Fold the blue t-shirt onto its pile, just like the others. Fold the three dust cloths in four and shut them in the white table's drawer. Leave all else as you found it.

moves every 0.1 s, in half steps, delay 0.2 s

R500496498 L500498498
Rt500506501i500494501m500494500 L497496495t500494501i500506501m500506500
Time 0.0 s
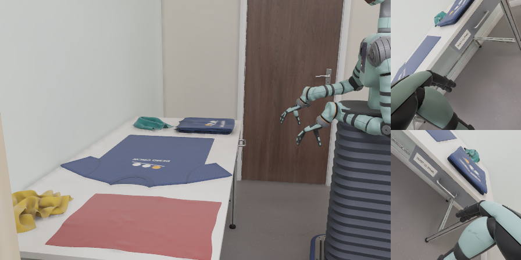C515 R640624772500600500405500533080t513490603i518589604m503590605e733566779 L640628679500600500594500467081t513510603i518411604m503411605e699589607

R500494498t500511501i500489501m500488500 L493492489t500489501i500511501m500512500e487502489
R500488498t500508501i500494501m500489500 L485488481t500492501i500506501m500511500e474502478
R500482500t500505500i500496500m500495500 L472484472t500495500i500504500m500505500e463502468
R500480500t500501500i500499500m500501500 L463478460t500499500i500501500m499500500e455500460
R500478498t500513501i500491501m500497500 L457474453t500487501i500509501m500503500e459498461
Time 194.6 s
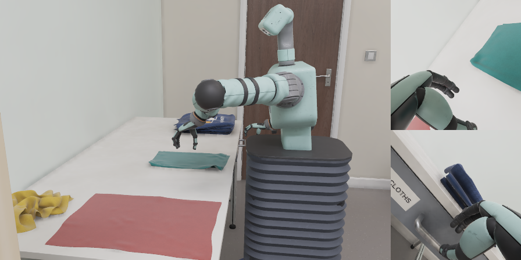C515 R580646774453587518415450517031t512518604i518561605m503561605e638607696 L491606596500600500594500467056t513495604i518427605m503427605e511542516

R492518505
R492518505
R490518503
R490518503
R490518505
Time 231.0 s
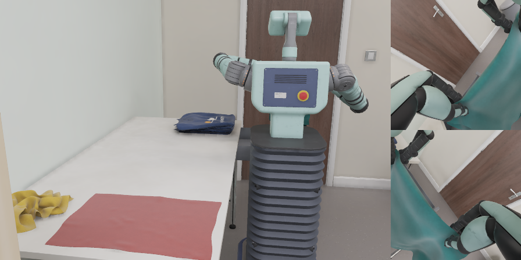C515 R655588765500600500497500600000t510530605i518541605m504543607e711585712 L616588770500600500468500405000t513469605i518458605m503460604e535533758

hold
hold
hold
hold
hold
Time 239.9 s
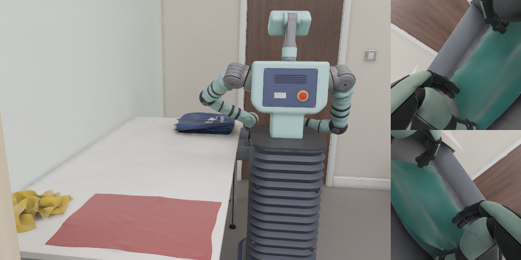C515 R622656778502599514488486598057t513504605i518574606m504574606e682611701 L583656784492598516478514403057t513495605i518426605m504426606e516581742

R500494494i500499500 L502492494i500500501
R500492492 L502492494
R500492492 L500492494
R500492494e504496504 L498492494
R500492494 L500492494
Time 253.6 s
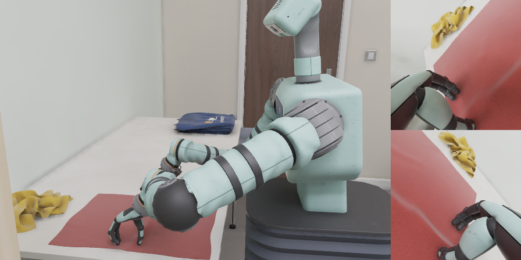C515 R464636542500600500401500516041t513513604i517567605m503567605e550611575 L454636474500600500599500484046t513490605i518430606m503433605e493572400

Ri500495500m500495500 Lt500496500i500505500m500505500
Rt500504500i500494500m500495500 Lt500496500i500505500m500505500
Ri500494500m500495500 Lt500496500i500506500m500505500
Rt500504500i500494500m500495500 Lt500496500i500506500m500505500
Rt500504500i500494500m500495500 Lt500495500i500506500m500505500
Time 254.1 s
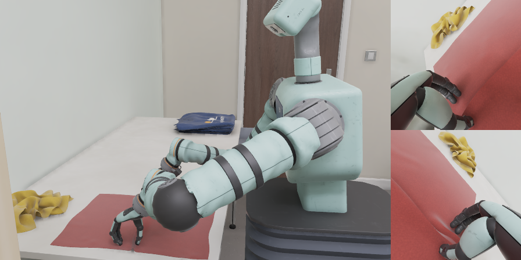C515 R464636542500600500401500516028t513518604i517560606m504558605e550611575 L454636474500600500599500484034t513485605i518437606m503441605e493572400

Rt500504500i500494500m500495500 Lt500495500i500507500m500505500
Rt500504500i500494500m500495500 Lt500495500i500507500m500505500
Rt500504500i500494500m500495500 Lt500495500i500507500m500505500
Rt500504500i500494500m500495500 Lt500495500i500507500m500505500
Rt499504500i500494500m500495500 Lt500495500i500507500m500505500
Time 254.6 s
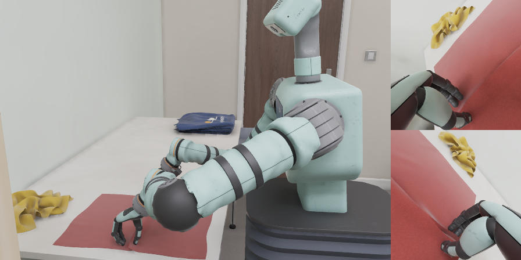C515 R464636542500600500401500516015t513523604i517552606m504551605e550611575 L454636474500600500599500484019t513479605i518446606m503449605e493572400

Rt499505500i500493500m500495500 Lt500494500i500507500m500505500
Rt500505500i500493499m500495500 Lt499494500i500507499m500505500
Rt500505500i500493498m500495500 Lt499494500i500508499m500505500
Rt500505500i500494498m500495500 Lt500494500i500507499m500505500
Rt500506500i500496499m500495500 Lt500493500m500505500
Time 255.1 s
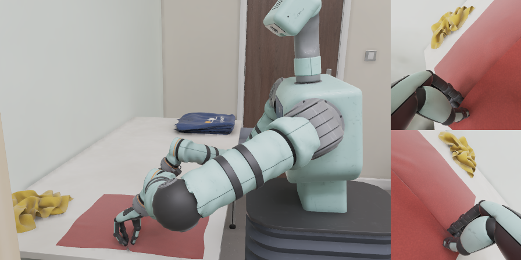C515 R464636542500600500401500516001t513529605i518542606m504543605e549611575 L454636474500600500599500484003t513472605i518456606m503456605e493572400

Rt501511497i499494498m500496498 Lt500496499i499503499m500501499
Rt503527488i498483492m501490495 Lt502480492i497514494m501506496
Rt506540476i496474484m502485491 Lt504466482i495524487m501512493
Rt507543473i496472482m502484490 Lt506457472i495530481m501516490
hold
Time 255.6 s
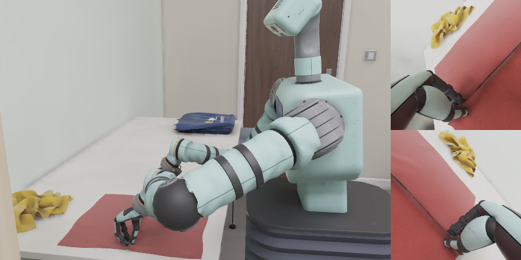C515 R464636542500600500401500516000t512530605i517540605m503540606e549611575 L454636474500600500599500484000t513470605i519458606m504459605e493572400

Lm501513491
Rt506542473
hold
Rm502486491
R502498500 L502498498
R502490500 L500490498
R502476500e492494506 L500478498
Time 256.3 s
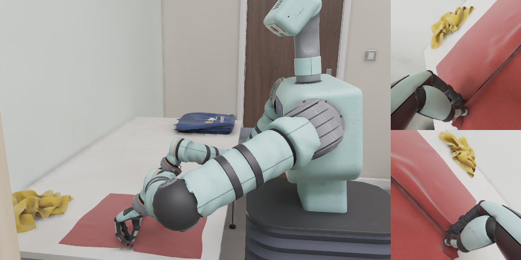C515 R464636542500600500401500516000t513531605i518540605m503539605e549611575 L454636474500600500599500484000t514469605i518458605m503462604e493572400

R502458500m502486491 L502458498
R504444500 L502444500
R504438500 L502438500
R502436500 L502436500e490460496
R500436500500500500500 L500436500e490458496
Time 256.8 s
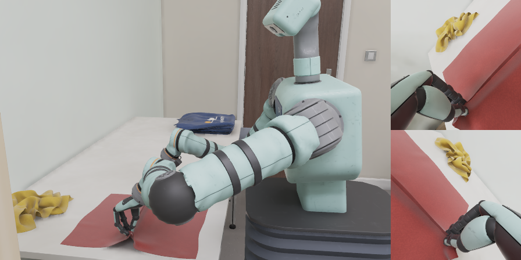C515 R464626542500600500401500516000t513531605i518540605m503538605e547610575 L454627474500600500599500484000t514469605i518458605m503462604e492568398

R500438500 L498436498e492462496
R500438500 L498438500e494466496
R498436500 L498436500e494462498
R496436502 L496436500
R494436502 L494436500
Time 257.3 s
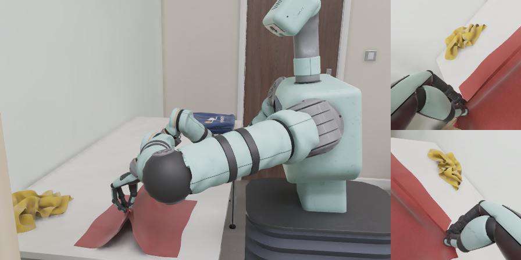C515 R464609542500600500401500516000t513531605i518540605m503538605e540608571 L453609474500600500599500484000t514469605i518458605m503462604e489557397

R494436502 L492438502
R490438502 L490438502
R484440503 L484438503
R478442503 L478442503
R470448505500500502500 L470448505500500504500
